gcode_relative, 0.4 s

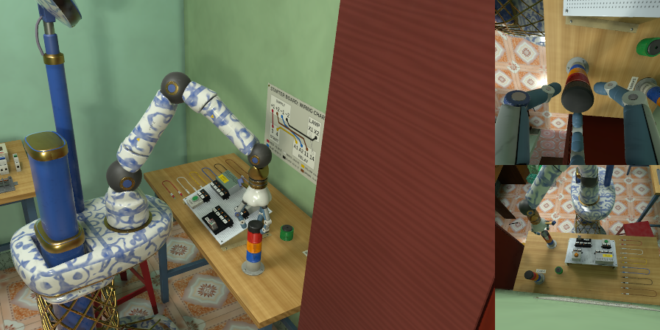R 363 -312 965, 0 -1 -100, 85 -52 0, 58, tips 0 -37 146, 32 18 147, -32 18 146. Base. Camera -466 -1269 1862, 56 68 -47, 79 -61 4

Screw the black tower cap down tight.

G91 G1 X0.2 Y0.4 Z-0.3 A-0.1 B0.1 C44.9 S57.5
